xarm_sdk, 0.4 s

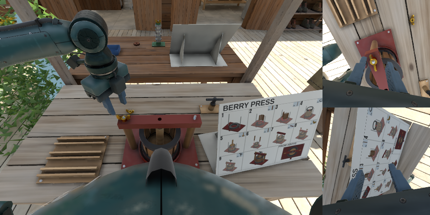R 336 -460 342, 35 0 -94, -77 -57 -28, 52. L 385 136 274, 0 0 -100, 85 -52 0, 41. Base. Head 0 49. Camera 107 0 579, 66 0 -75, 0 -100 0
right.set_servo_cartesian([336.5, -460.3, 342.5, -163.1, -11.4, -56.9])
right.set_gripper_position(403)
left.set_servo_cartesian([384.7, 135.6, 274.3, 179.8, -0.2, 58.8])
left.set_gripper_position(313)
base.move(0.0, 0.0, 0.0)
head.move(0.0, 48.6)

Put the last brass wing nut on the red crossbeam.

right.set_servo_cartesian([336.6, -460.1, 342.7, -163.1, -11.4, -56.9])
left.set_servo_cartesian([437.3, 175.4, 222.2, 180.0, -0.2, 66.6])
base.move(0.1, 0.0, 0.0)
